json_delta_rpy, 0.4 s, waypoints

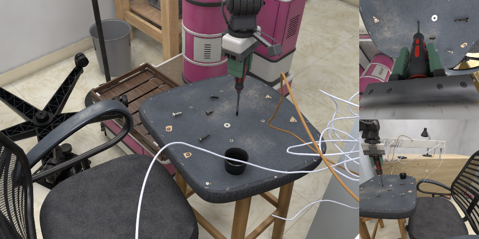R 375 535 825, -1 5 -100, 99 16 0, 30. Camera 1015 1031 1399, -48 -55 -69, -75 67 -1

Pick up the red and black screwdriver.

{"arm": {"position": {"x": 14.9, "y": -7.2, "z": 28.3}, "rotation": {"roll": -1.0, "pitch": 1.6, "yaw": -38.5}, "grip": 0.00}}
